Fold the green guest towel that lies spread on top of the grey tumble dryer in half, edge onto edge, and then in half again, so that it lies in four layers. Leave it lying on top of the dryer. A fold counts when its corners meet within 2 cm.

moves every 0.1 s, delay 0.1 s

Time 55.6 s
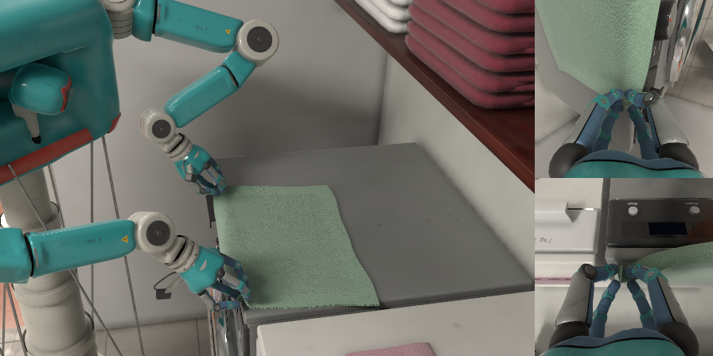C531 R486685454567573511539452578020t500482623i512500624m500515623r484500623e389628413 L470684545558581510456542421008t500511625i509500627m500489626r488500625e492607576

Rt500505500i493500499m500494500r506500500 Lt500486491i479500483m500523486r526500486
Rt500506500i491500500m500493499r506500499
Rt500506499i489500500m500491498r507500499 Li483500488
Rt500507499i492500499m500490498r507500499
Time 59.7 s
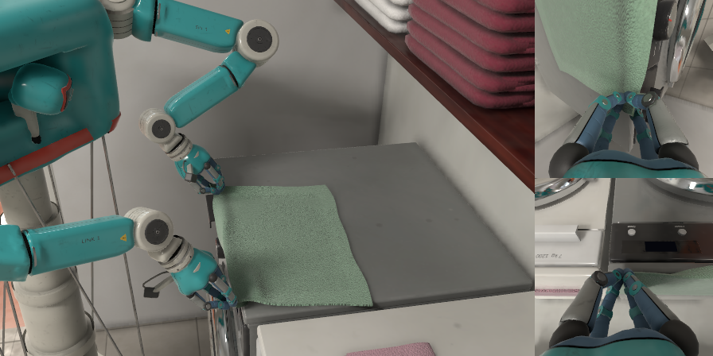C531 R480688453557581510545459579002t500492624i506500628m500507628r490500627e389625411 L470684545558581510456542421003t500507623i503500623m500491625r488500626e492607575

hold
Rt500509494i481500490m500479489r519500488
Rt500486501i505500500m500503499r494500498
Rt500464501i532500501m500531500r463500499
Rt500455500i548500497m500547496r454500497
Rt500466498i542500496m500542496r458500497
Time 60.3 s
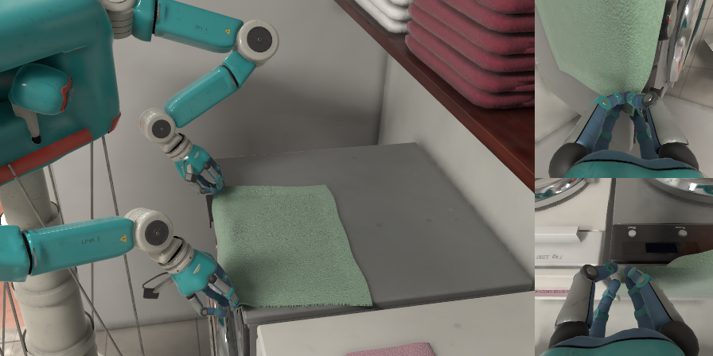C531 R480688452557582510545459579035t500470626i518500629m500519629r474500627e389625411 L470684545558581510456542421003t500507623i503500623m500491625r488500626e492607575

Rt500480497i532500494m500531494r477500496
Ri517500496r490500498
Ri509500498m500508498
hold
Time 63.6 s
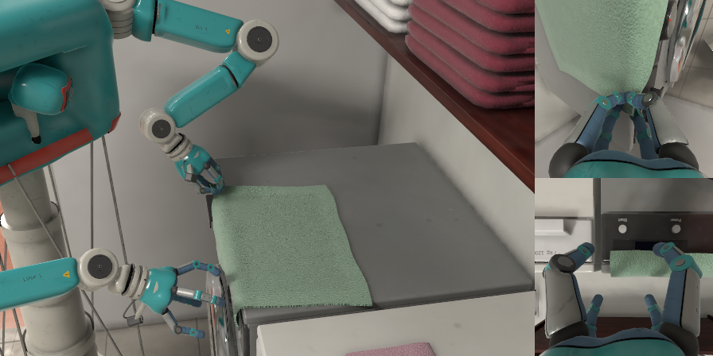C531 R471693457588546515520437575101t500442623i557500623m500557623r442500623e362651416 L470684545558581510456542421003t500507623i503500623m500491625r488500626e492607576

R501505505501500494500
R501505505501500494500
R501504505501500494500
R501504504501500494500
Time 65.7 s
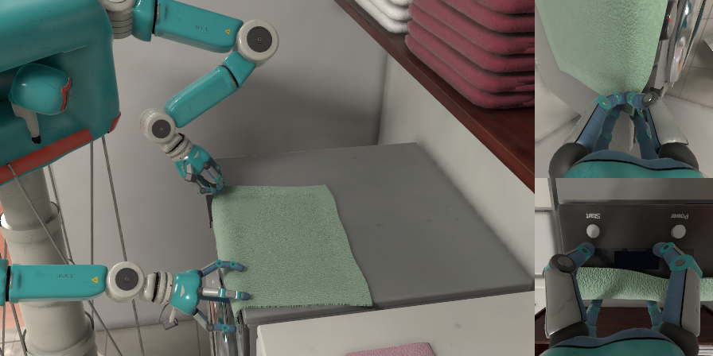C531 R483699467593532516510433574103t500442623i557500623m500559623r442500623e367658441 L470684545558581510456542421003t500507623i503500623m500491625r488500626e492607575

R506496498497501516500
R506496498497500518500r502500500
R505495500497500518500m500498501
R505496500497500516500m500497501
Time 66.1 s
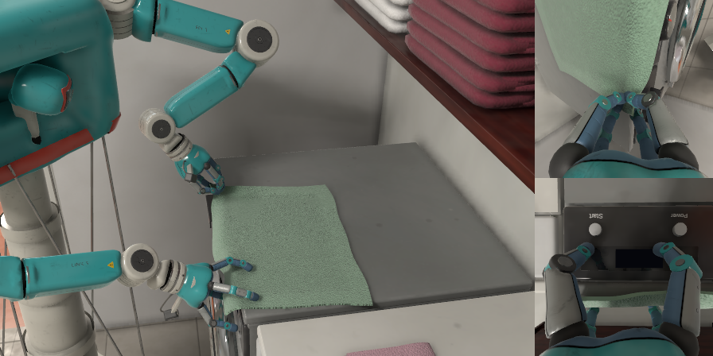C531 R486698467583555514526440576104t500442623i557500623m500559623r441500623e383643426 L470684545558581510456542421003t500507623i503500623m500491625r488500626e492607576

R503497500498500510500
Rr502500501
Rm500496500
hold
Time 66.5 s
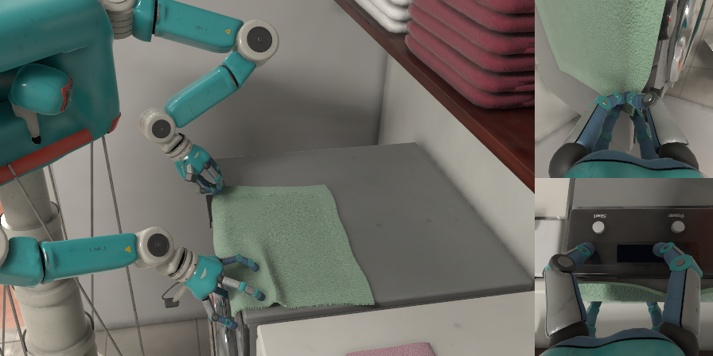C531 R487698467576564513533446577104t500442623i557500623m500559623r442500623e388638425 L470684545558581510456542421003t500507623i503500623m500491625r488500626e492608576

hold
Rm500495501
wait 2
R499502500501500496500
R498503500501500493500m500494501r503500501
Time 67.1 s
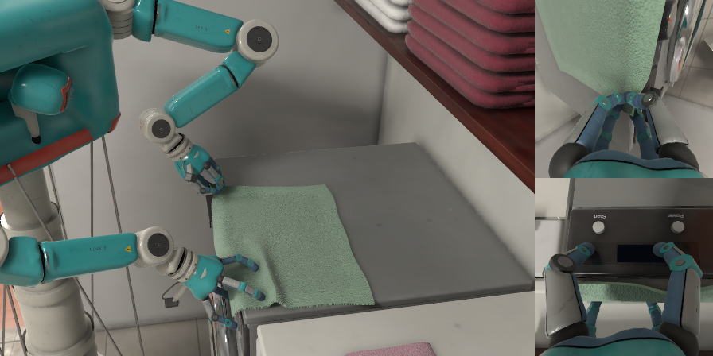C531 R487697467576563513533445577103t500442623i557500623m500559623r442500623e387639425 L470684545558581510456542421003t500507623i503500623m500491625r488500626e492607576

R497504500501500492500
R497503500501500491500r503500500
R496497500502500491500
R496491499502499490500r503500500
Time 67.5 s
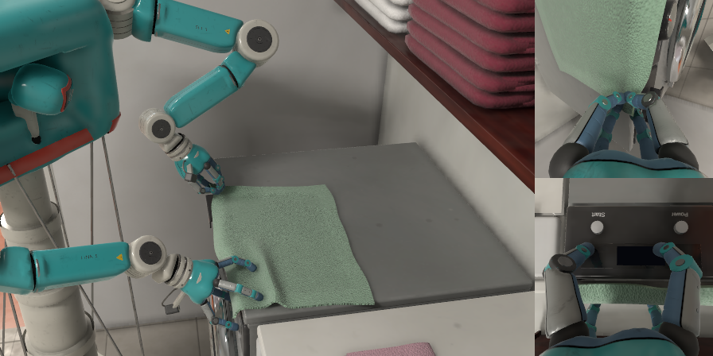C531 R486698467584553514525440576103t500442623i557500623m500558623r442500623e380646427 L470684545558581510456542421003t500507623i503500623m500491625r488500626e492608576

R496492499502499488500
R495497500502500487500m500502500r499500500
hold
R498499500500500497500m500504499
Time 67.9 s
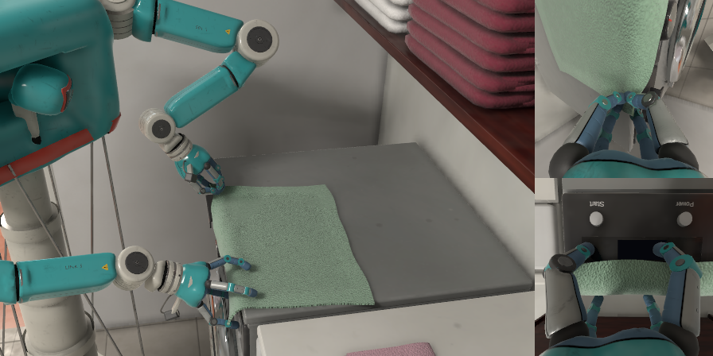C531 R485696466591539516515435574099t500442623i557500623m500555624r444500623e372653432 L470684545558581510456542421003t500507623i503500623m500491625r488500626e493608576

hold
Rr499500500
hold
hold
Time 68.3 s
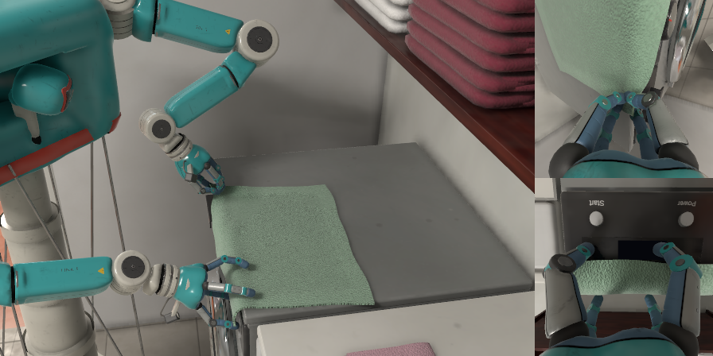C531 R485696466591537516514435574102t500442623i557500623m500558623r443500623e372654432 L470684545558581510456542421003t500507623i503500623m500491625r488500626e492607576

hold
R498499500502500493500t500502500i499500500m500498500r501500500
R496500499503500487500t500511500i490500500m500489500r509500500
R495501498t500512500i488500500m500487500r511500500
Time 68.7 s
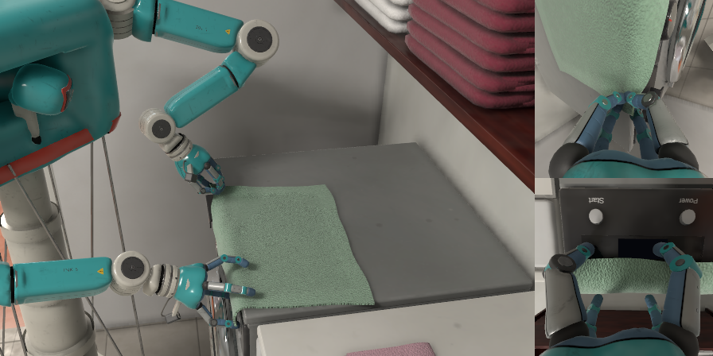C531 R484696466594531516510432573100t500443623i557500623m500557623r443500623e367658440 L470684544558581510456542421003t500507623i503500623m500491625r488500626e492607576

R498498497500500497500i488500500m500488500r511500500
R499496496t500505500i488500500m500488500r511500500 L500499500
R498496497t500503500i488500500m500488500r512500500
R497496498t500504500i488500500m500488500r512500500
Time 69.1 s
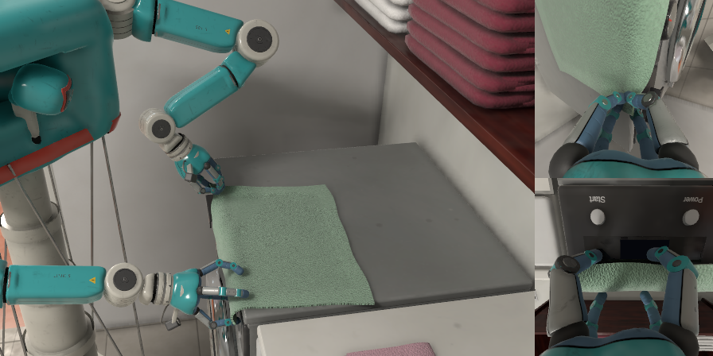C531 R483695465595526517506432573074t500455623i544500623m500542623r456500623e366659440 L470684544558581510456542421003t500507623i503500623m500491625r488500626e492608576

R496496498t500506500i488500500m500488500r512500500
R495496497t500512500i489500500m500495500r511500500
R495497497t500512500i495500500m500495500r506500500
R495496497i498500500m500499500r502500500
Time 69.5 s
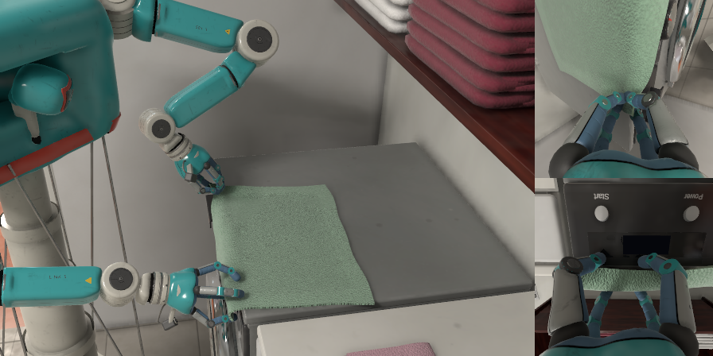C531 R482694463595526516506432573054t500464623i531500623m500531623r470500624e364659438 L470684545558581510456542421003t500507623i503500623m500491625r488500626e492608576

R495495498t500504499i491500498m500490498r509500498
R496495497t500507497i483500495m500483495r517500495
R496495497t500510496i480500493m500479493r521500492
R497495498t500510497i484500494r516500494
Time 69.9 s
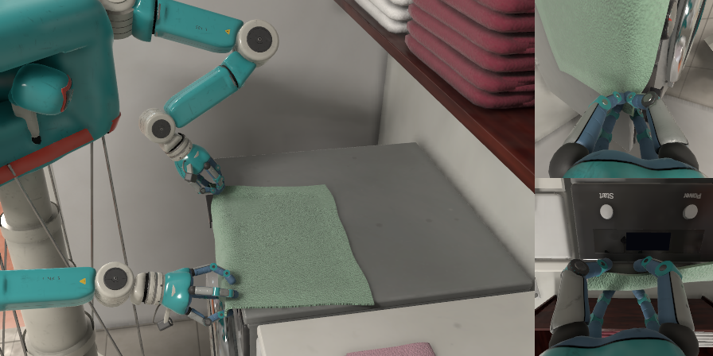C531 R480693462595526516506432573034t500473622i520500621m500520621r480500621e362659434 L470684545558581510456542421003t500507623i503500623m500491625r488500626e492608576

R497495498t500505499i494500498m500493498r507500498
R498495498t500500501i500500502m500500502r500500502
R498495497t500498502i502500503m500502503r496500503
R499496497t500498502i503500503m500503503r496500503
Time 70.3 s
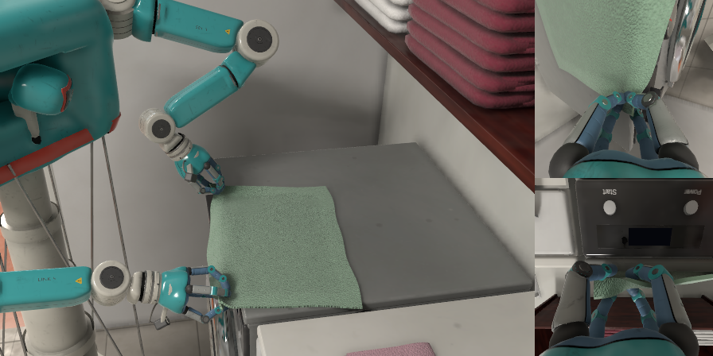C531 R479691461595526517506432573020t500478621i513500619m500512619r489500619e361658432 L470684545558581510456542421003t500507623i503500623m500491625r488500626e492608576

R499496498
R499495499r498500502
R500495499i501500501m500501501
R500497499i502500501m500501501r499500501
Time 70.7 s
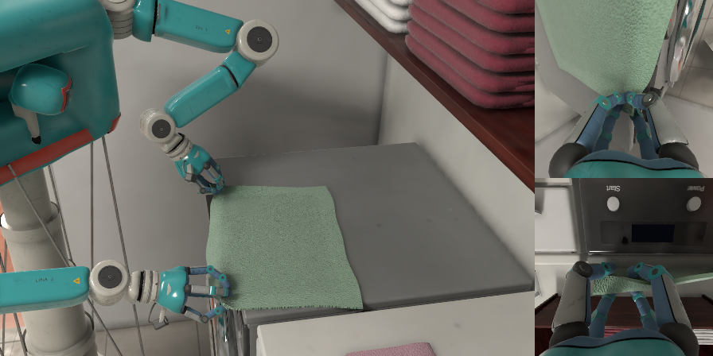C531 R479690460595526517506432573024t500477622i515500621m500514621r485500622e361658430 L470684545558581510456542421003t500507623i503500623m500491625r488500626e492608576

Rm500501501
Rm500501501
Rt500499501
Rr499500500
Rm500501500
R500498501t500498500i504500501m500504500r495500501
R500496502t500495500i510500501m500511501r489500501
R500495503t500493500i514500501m500515501r485500501
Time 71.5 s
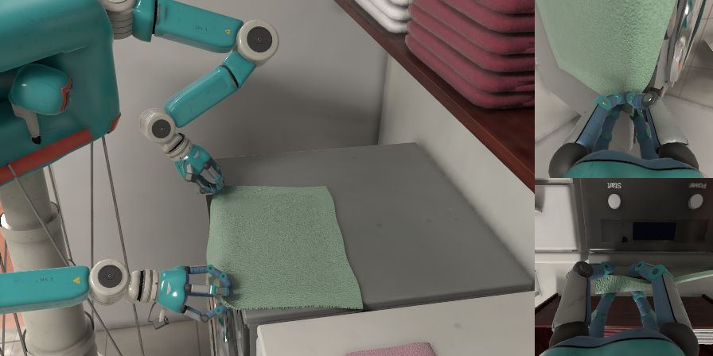C531 R479689460595526517506432573029t500475623i518500623m500518623r482500623e362658430 L470684545558581510456542421003t500507623i503500623m500491625r488500626e492608576

R499496502
R498496501
R496497501
R494498501
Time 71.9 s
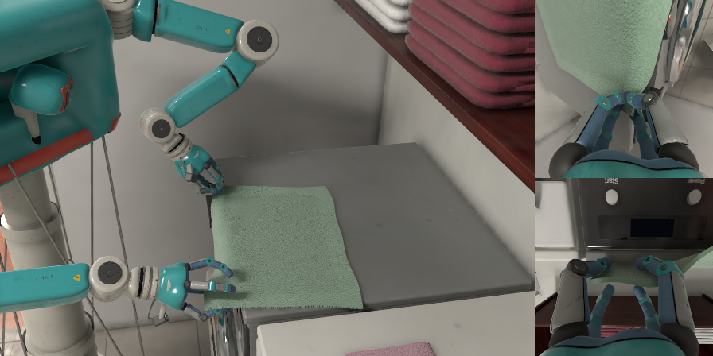C531 R479688461595526517506432573049t500469623i531500623m500531624r469500623e361657429 L470684545558581510456542421003t500507623i503500623m500491625r488500626e492608576

R493498500i501500500
R493497500
R494498500
R494499499
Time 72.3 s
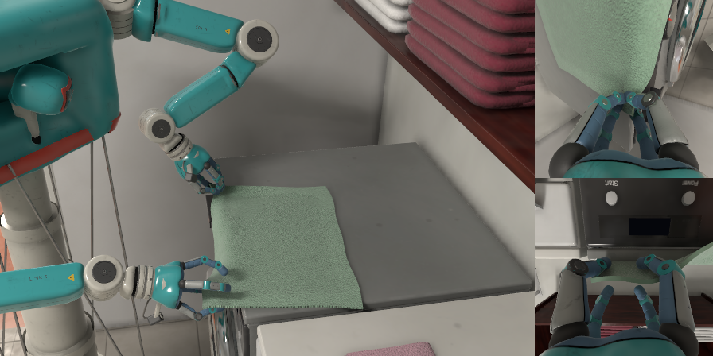C531 R476688461595526517506432573050t500468623i532500623m500531624r469500623e359658428 L470684545558581510456542421003t500507623i503500623m500491625r488500626e492608576

R495499499
hold
R499499500
hold
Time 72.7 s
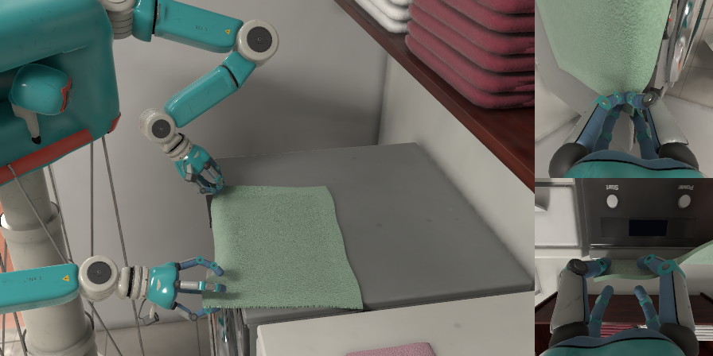C531 R474688461595526517506432573050t500468623i532500623m500532624r469500623e357658427 L470684545558581510456542421003t500507623i503500623m500491625r488500626e492608576

hold
R499499499t500504500i495500500m500495500r505500500
Rt500505500m500494500
R499499498t500505500i494500500m500494500r505500500
R499500498t500505500i494500500m500494500r506500500
R499500498t500505500i494500500m500494500r506500500
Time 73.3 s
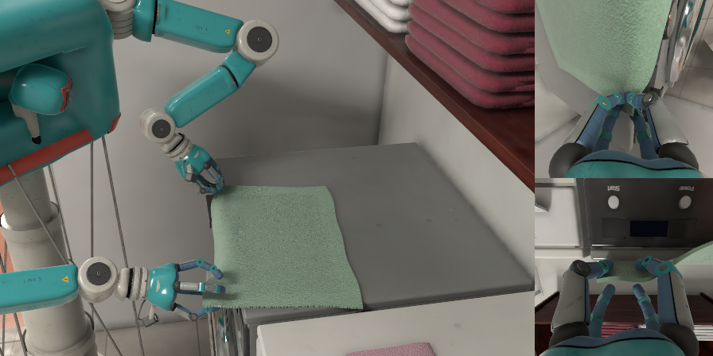C531 R474688460595526517506432573039t500473623i527500623m500526624r473500623e357658427 L470684545558581510456542421003t500507623i503500623m500491625r488500626e492608576

R499500498t500505500i494500500m500494500r506500500
R499499497t500505500i494500500m500494500r506500500
R499499497t500505500i494500500m500494500r506500500
R499499498t500505500i494500500m500494500r506500500
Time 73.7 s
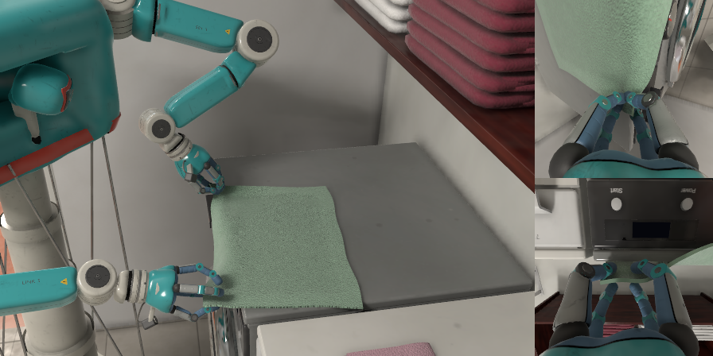C531 R474689459595526517506432573028t500479623i521500624m500520624r479500623e357658427 L470684545558581510456542421003t500507623i503500623m500491625r488500626e492608576

R499500498t500505500i494500500m500493500r506500500
R499500498t500505500i494500499m500493499r506500499
R499499498t500505500i494500499m500493499r506500499
R499499498t500505500i494500500m500493500r506500500
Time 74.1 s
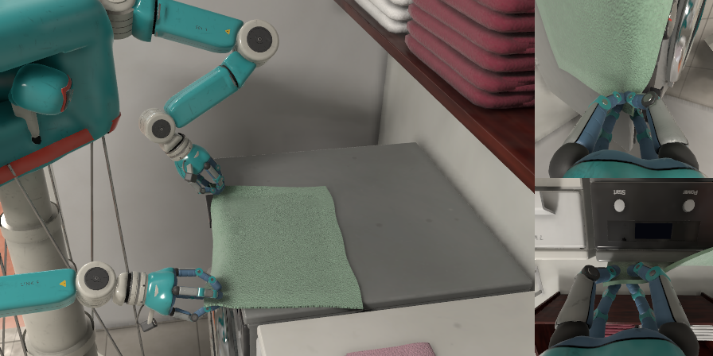C531 R474689458595526517506432573015t500485623i515500624m500513624r486500624e357658426 L470684545558581510456542421003t500507623i503500623m500491625r488500626e492608576

R500499498t500505500i495500500m500494500r505500500
R499499498t500506500i494500500m500493499r505500500
Rt500507499i492500498m500490500r507500499
Ri491500498m500492500r508500499
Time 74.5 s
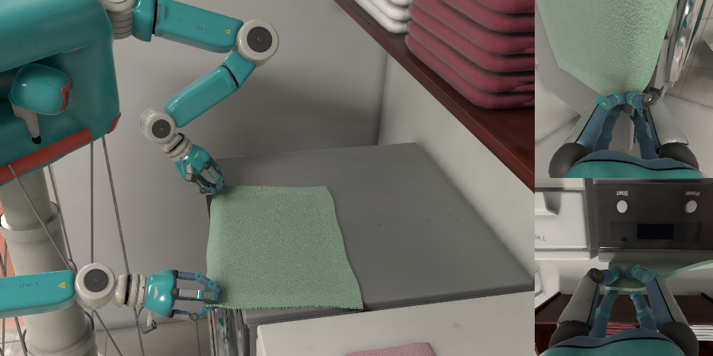C531 R474689457595526517506432573009t500489625i512500625m500511626r489500625e356658426 L470684545558581510456542421003t500507623i503500623m500491625r488500626e492608576

Rt500503498i488500500m500495497r510500500
Rt500505497m500494495r506500497
Rt500511495i486500492m500482493r513500492
Rt500515493i480500485m500475490r519500487
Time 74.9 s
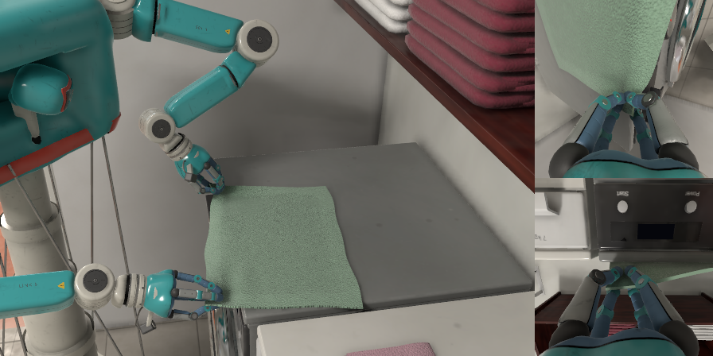C531 R474689457595526517506432573008t500489625i511500629m500511627r490500627e356658426 L470684545558581510456542421003t500507623i503500623m500491625r488500626e492608576

Rt500517491i476500481m500471486r523500484
Ri476500483m500472485r523500486
hold
Rr522500486
hold
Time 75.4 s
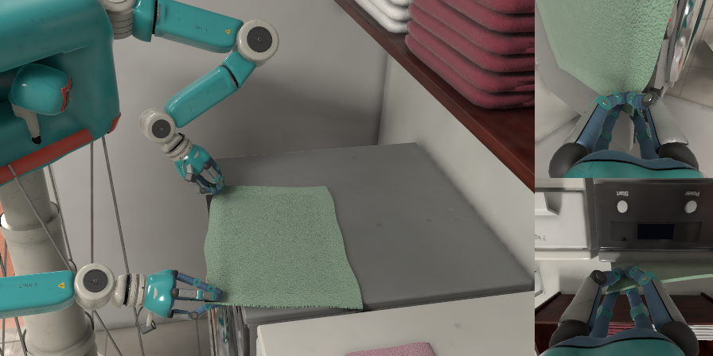C531 R474689457595526517506432573003t500491625i511500627m500507628r491500626e356658426 L470684545558581510456542421003t500507623i503500623m500491625r488500626e492608576

R504495500500501501500 L502496501499501504500
R511488500499502504500 L507491503498502510500
R516484501499502506500 L511488504498502515500
R518483501499502507500e531477481 L512487505498502517500
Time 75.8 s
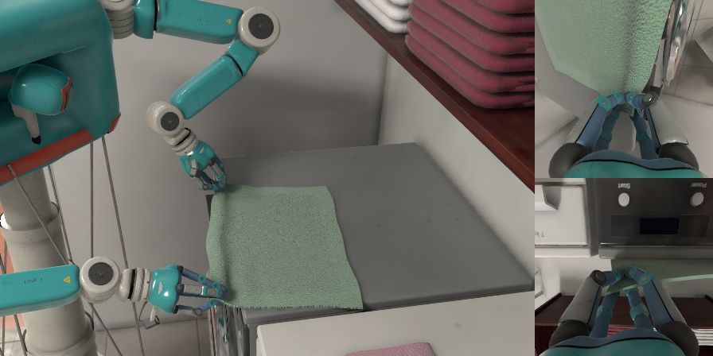C531 R477686457594529515510432573003t500491625i511500627m500507628r491500626e359656424 L472682545550587508450536421003t500507623i503500623m500491625r488500626e493602580

R518482500499502507500e532475483 L512486505497502518500
R518480500499503508500 L512485506497503518500
R517478501499503509500 L514483506498503517500
R515476502498503509500 L515481506498503514500
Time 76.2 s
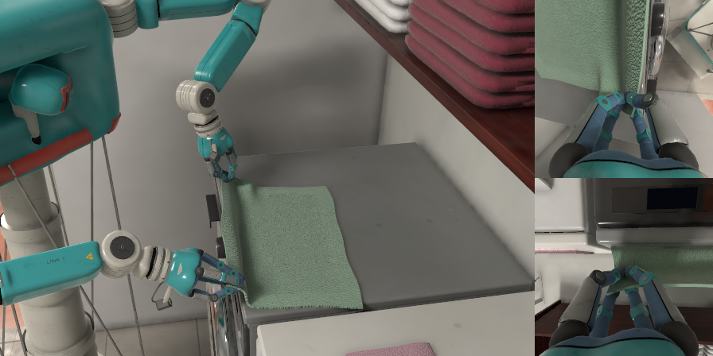C531 R485679457591540511520435573003t500490625i511500627m500507628r491500626e373646416 L477676547525597503440518422002t500507623i503500623m500491625r488500626e491583595

R511472502498504510500 L517477505499503510500
R507466503499504513500 L518471506500504505500
R504460503499505515500 L521464507500505502500
R502455504499505516500e529458496 L523457507501505500500
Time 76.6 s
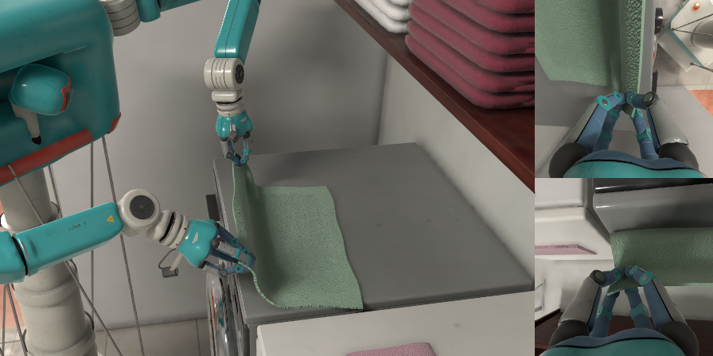C531 R489665458582558504537442573003t500490625i512500627m500507628r491500626e388628412 L485663549513599500434508426002t500507623i503500623m500491625r488500626e483569608

R501452504499504514500e526458498 L521452506501504500500
R501450502499504511500e520463499 L516450504501504500500
R498449501500503507500e515468498 L507449502
R495449501500502503500 L500449502
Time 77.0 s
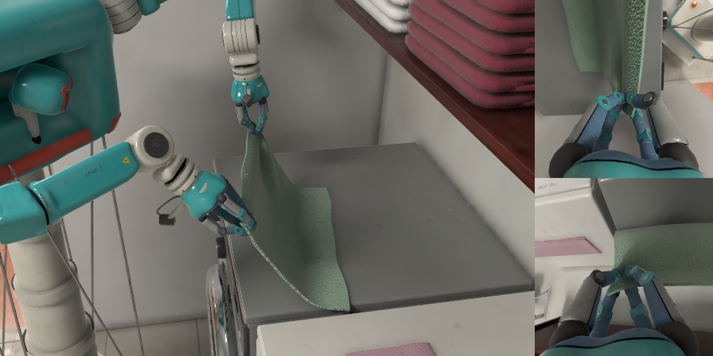C531 R489645459571571500550450571003t500490625i511500627m500507628r491500626e397612411 L492642550513599500430509429002t500507623i503500623m500491625r488500626e474561616

R492450500 L495451501500501500500
R490450500500501499500 L493452501
R490454500 L493455502
R491459501 L493460502501501500500
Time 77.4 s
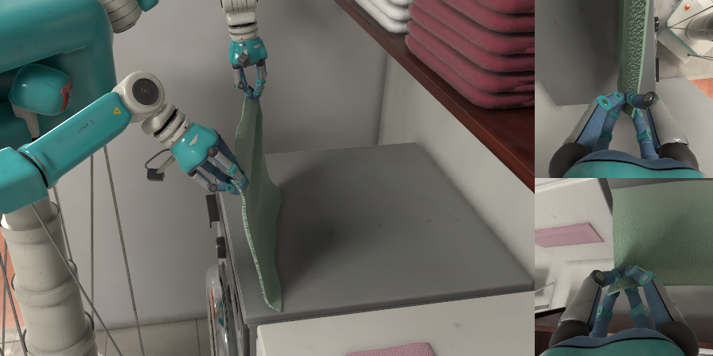C531 R486627459571571499551450570003t500490625i511500627m500507628r491500626e399604409 L490624550513599499429509430002t500507623i503500623m500491625r488500626e470559620

R493471500500501500500 L495473501
R497487500 L498488501
hold
hold
